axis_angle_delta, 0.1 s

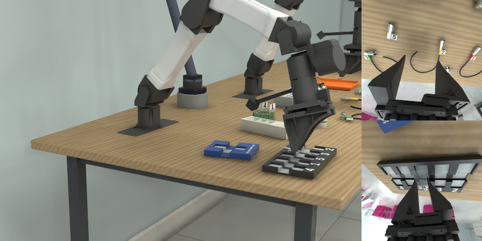R 525 -360 36, 31 -15 -94, -16 96 -21, 25. L 397 294 111, 0 0 -100, 1 100 0, 75. Camera 1033 -1504 393, -57 79 -24, 81 58 0

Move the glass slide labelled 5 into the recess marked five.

right position: 0.0 -0.1 -0.2; rotation: -0.63 0.75 -0.19 0.4; gripper: 2.4
left position: 0.0 0.0 0.0
